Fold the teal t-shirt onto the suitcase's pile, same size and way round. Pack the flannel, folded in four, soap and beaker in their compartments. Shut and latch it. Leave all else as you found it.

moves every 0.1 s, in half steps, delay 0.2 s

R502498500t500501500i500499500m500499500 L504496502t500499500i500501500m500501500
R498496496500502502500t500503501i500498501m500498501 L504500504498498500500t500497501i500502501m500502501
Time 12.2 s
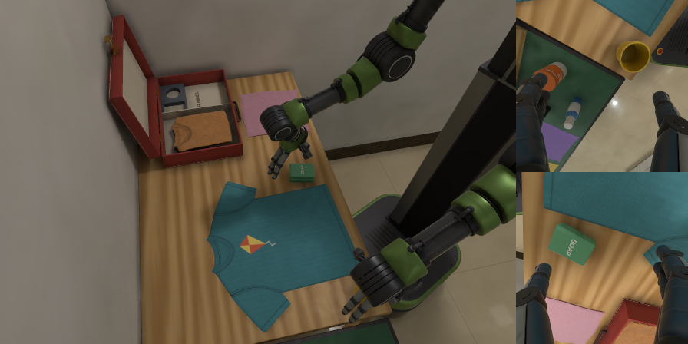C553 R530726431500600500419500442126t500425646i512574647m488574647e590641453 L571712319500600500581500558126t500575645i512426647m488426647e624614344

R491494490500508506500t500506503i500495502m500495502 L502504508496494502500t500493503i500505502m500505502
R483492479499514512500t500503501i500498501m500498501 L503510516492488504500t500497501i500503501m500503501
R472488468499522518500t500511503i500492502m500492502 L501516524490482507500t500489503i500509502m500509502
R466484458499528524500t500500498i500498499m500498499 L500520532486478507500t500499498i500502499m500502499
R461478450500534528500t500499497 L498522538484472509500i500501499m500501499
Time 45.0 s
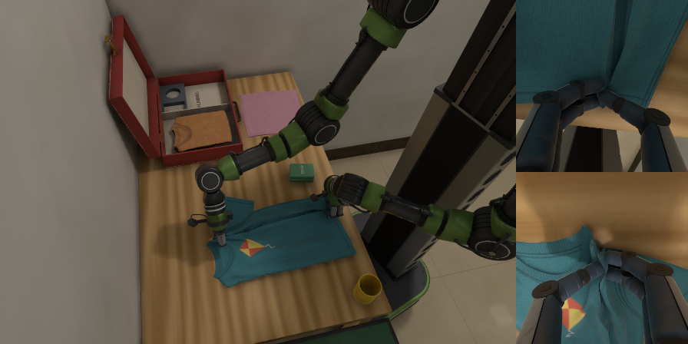C553 R474756379500600500473500596000t500493639i512511643m488511643e546680431 L563756404500600500473500596000t500505639i512492642m488491642e645689349

Rt500489505i500506503m500507503 L504500494t500512505i500491504m500491504
R504500496t500492504 Lt500509504i500494503m500495503
R504500496t500500501i500500501m500501501 L504502496t500507503i500496502m500496502
R504502496t500508497i500494498m500494498 L504504496t500502502i500500501m500500501
R504502496t500516493i500487495m500487496 L504504494t500495499i500504499m500504499
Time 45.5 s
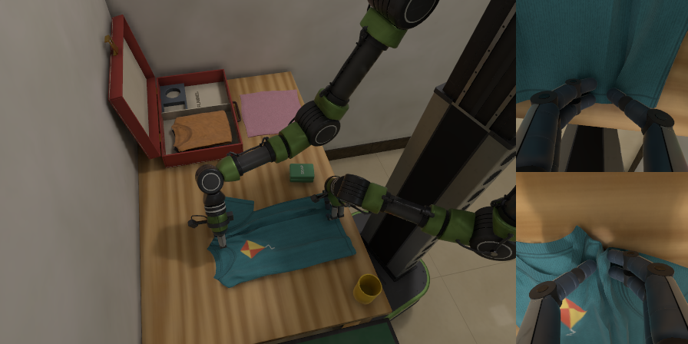C553 R474755378500600500473500596014t500484644i512515646m488516646e546680430 L563755403500600500473500596013t500515644i512485646m488485646e645689348

R504502496t500522488i500482492m500481492 L504504494t500486494i500511496m500511496
R502500494t500521488i500482492m500482492 L506504492t500476488i500519492m500519492
R504498492t500520489i500482492m500482492 L506502492t500475485i500521490m500521490
Rt500519489 Lt500480488
Rt500519489m500482492 Li500517492m500517492
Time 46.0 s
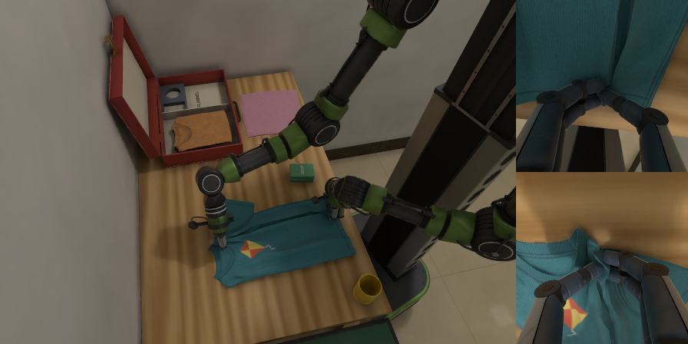C553 R474756377500600501473500596000t500494640i512508644m488509644e546680430 L564756401500600500473500596000t500505641i512494643m488493643e646689348

Ri500482491
hold
Rm500482491
hold
Lm500517491
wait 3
R502500500
R502500498
hold
hold
Li500517491
hold
hold
R502492498 L502494500
R502484498 L502484498
R504472494 L504472494
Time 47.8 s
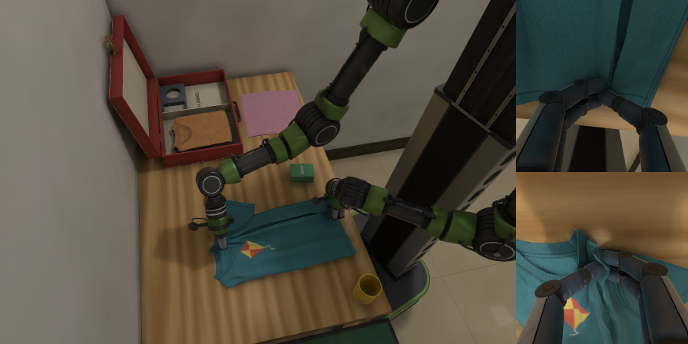C553 R475756376500600501473500596000t500494640i512508644m488508644e546680430 L564755401500600500473500596000t500504640i512495643m488494644e647689348

R504462492 L504464492t500481489
R507456486498500500500 L507458486498500500500
R507452480494500500500 L507454480496500498500
R511452473494500498500 L511452473494500498500
R510452469492500498500 L510452467492500498500
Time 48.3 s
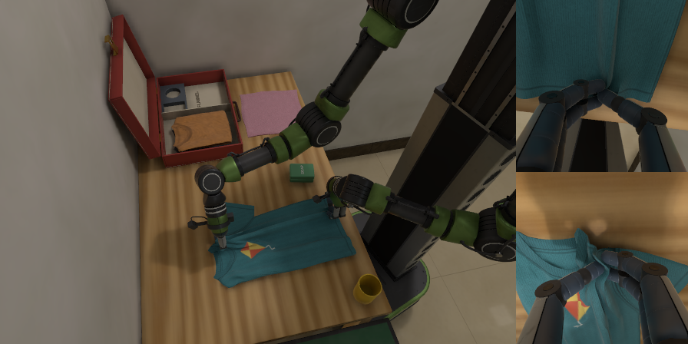C553 R475750374500600500473500596000t500494640i512508644m488508644e547681430 L564750399500600500473500596000t500503640i512495643m488494644e648689347

R512454463494500498500 L512454463492500498500
R512456459492500498500 L514456459492500496500
R513456455492500498500 L513458455492500496500
R515456453492500498500 L515458453492500496500
R515458453492500498500 L515460453492500498500
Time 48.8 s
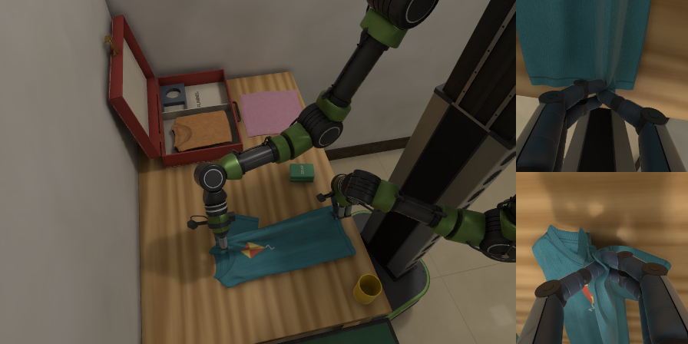C553 R477741368501600495473505596000t500494640i512508644m488508644e547681428 L566741393501600496473505596000t500503640i512495643m488494644e651689347

R515458453492500496500 L515460453492500498500
R515458453492500496500 L515460455492500498500
R513458455492500496500 L514458457490500497500
R514458457492500498500 L514458457490500497500
R514458457490500499500 L514458457488500497500
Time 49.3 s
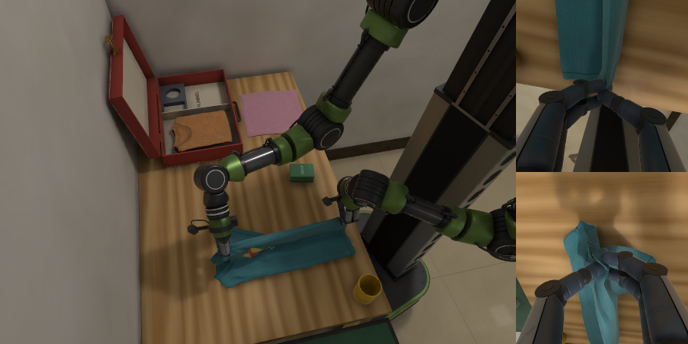C553 R479734359503599490474510596000t500494640i512507644m488508644e547680426 L569733384502600491473510596000t500503640i512495643m488494644e654688347

R514458457490500497500 L514460457488500497500
R514458457488500497500t500520488 L514460457488500497500
R514460457488500497500 L514460457490500497500
R514462457488500497500 L514462457490500497500
R514464459490500497500t500519489m500482491 L514464459490500497500
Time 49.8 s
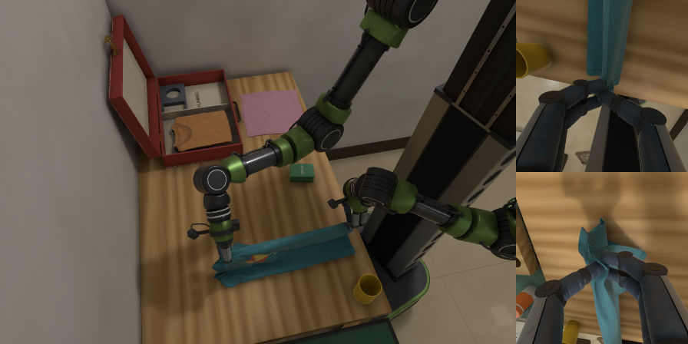C553 R481727351504599485474516595000t500494640i512507644m488508644e547679424 L571726376504599484474516595000t500503640i512495643m488494644e655688348

R512466461492500498500 L514468463490500497500
R510470467492500498500 L512472469
R509476475494500498500i500482491 L509478475494500498500
R505484486
R504492494 L504492492
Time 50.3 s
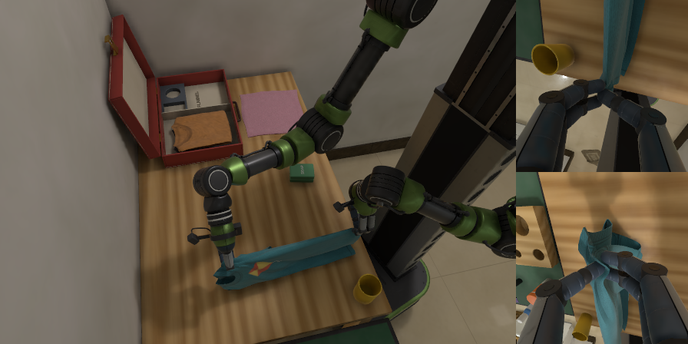C553 R484720343506597478474523594000t500495640i512507644m488508644e546678421 L573719368506597478474522594000t500503640i512495643m488494644e655688349

hold
L502498500498500500500
hold
hold
hold
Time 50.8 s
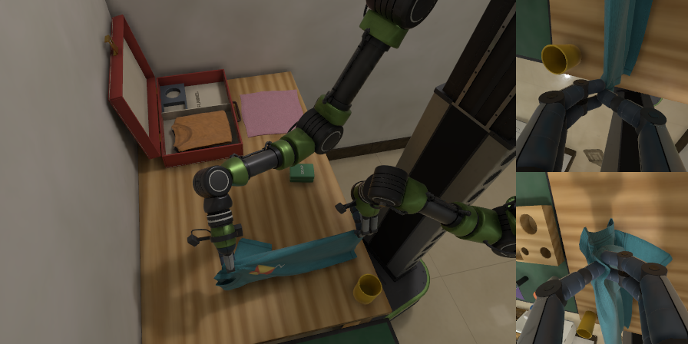C553 R484718341506597477474524594000t500495640i512507644m488508644e546678421 L574718366507597477474524594000t500503640i512495643m488494644e655688349

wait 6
R500502504 L500504504
R498508508498500500500 L498510508498500500500
R497516514496500500500 L497518516
R497524520 L497524520496500498500
R495530526494500498500 L495530526496500498500
